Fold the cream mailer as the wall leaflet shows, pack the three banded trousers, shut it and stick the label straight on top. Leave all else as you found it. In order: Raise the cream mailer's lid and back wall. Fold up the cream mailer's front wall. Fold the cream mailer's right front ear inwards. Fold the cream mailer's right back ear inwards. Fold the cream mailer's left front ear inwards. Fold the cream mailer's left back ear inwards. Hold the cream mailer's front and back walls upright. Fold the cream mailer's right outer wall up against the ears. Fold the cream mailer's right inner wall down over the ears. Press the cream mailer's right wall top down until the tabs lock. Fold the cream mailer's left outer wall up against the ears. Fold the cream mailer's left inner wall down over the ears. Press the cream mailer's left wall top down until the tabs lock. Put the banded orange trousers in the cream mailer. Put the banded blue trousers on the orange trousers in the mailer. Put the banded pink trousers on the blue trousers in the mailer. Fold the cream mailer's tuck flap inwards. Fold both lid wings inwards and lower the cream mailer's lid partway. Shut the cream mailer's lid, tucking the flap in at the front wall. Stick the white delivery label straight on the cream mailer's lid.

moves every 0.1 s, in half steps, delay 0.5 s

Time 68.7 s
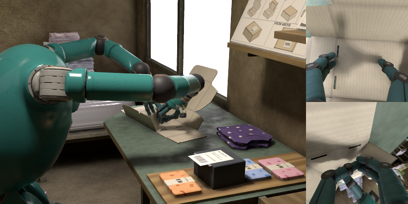C516 R510640644446577534420465452000t500498638i512506642m488506641e507585560 L505645675530593523552504415104t500561646i512441647m488440647e438571715

R555484479510500480500t500493502i500507502m500511503
R562484462517500472500t500494501i500506501m500509502 Lm500501500
R558490442518500468500m500506500
R560492429520500468500t500490500i500510500m500507499e502478402
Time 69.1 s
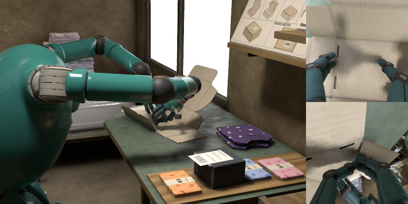C516 R506642644443575533421461452000t500492643i512508645m488509645e507586560 L505645675530592523552504415104t500561646i512441647m488440647e438571715

R564494429519500470500t500497500i500503500m500499499
R578500440511500482500t500490500i500510500m500506499
R591506462t500497500i500504500m500501499
R586508494t500489500i500511500m500510500 Lt500496501
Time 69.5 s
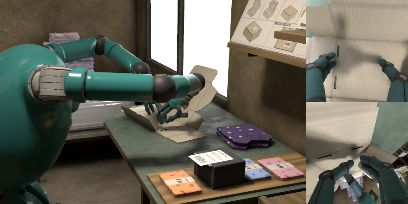C516 R517639638456580541416480450020t500482646i512517647m488521648e508582547 L505645675530593523552504415104t500561646i512441647m488440647e438571715

R572506513t500490500i500510500m500510500
R541502514
R514502508
hold
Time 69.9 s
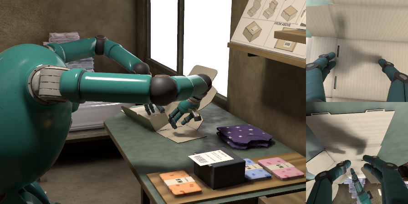C516 R533638624471582549414500448034t500474646i512524647m488525647e508581537 L505646675530592523552504415104t500561646i512441647m488440646e438571715

hold
R530504519506502489500i500501500
R555508534511502482500
R541512535510500486500 Lm500500501
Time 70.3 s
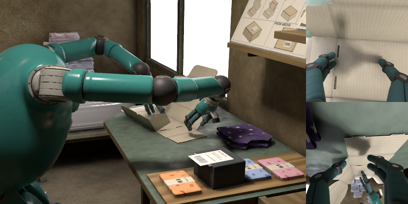C516 R545639625470582549414500448053t500464646i512534647m488535647e508583547 L505646675530593523552504415104t500561645i512441647m488440646e438571715

R512514528505500493500
R491514528498500500500
R478512533493500507500
R470510536492500512500
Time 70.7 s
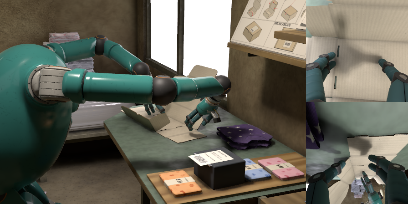C516 R550639627475582552414506449055t500463646i512535647m488536647e508584551 L505646675530592523552504415104t500561645i512441647m488440646e438571715

R466506533494500511500t500501500i500499500m500499500
R460500516497498507500t500507499i500495499m500495499
R456492496500492500500t500504500i500496500m500496500
R457486486506478489500t500506498i500495499m500495499
